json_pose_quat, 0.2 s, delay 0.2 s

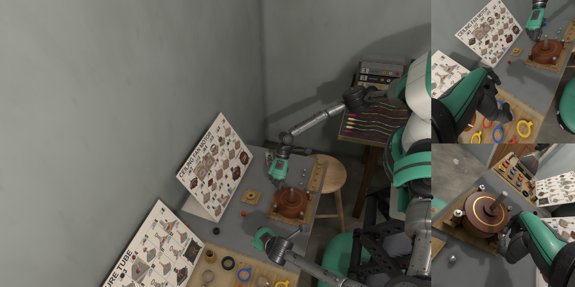R 463 -40 59, -1 0 -100, 5 100 0, 1, tips 18 35 106, 18 59 107, 6 43 70, -9 40 62, -21 39 56. L 401 319 188, -11 -14 -98, -82 58 1, 31, tips 16 -15 107, 16 -78 108, 6 -44 75, -10 -40 66, -22 -39 59. Base. Camera 238 837 1235, 37 -62 -70, -91 -39 -13
{"right": {"position": [0.463, -0.040, 0.059], "rotation": [0.004, -0.024, -1.000, 0.000], "gripper": 0.001, "thumb": [0.018, 0.035, 0.106], "index": [0.018, 0.059, 0.107], "middle": [0.006, 0.043, 0.070], "ring": [-0.009, 0.040, 0.062], "little": [-0.021, 0.039, 0.056]}, "left": {"position": [0.401, 0.319, 0.188], "rotation": [0.081, 0.458, -0.884, 0.037], "gripper": 0.031, "thumb": [0.016, -0.015, 0.107], "index": [0.016, -0.078, 0.108], "middle": [0.006, -0.044, 0.075], "ring": [-0.010, -0.040, 0.066], "little": [-0.022, -0.039, 0.059]}, "base": [0.000, 0.000, 0.000]}

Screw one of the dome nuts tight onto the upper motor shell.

{"right": {"position": [0.462, -0.042, 0.059], "rotation": [0.005, -0.277, -0.961, 0.002], "gripper": 0.000, "thumb": [0.019, 0.046, 0.100], "index": [0.020, 0.048, 0.101], "middle": [0.006, 0.043, 0.065], "ring": [-0.009, 0.040, 0.057], "little": [-0.021, 0.040, 0.052]}, "left": {"position": [0.400, 0.319, 0.188], "thumb": [0.016, -0.015, 0.108], "little": [-0.021, -0.039, 0.059]}}
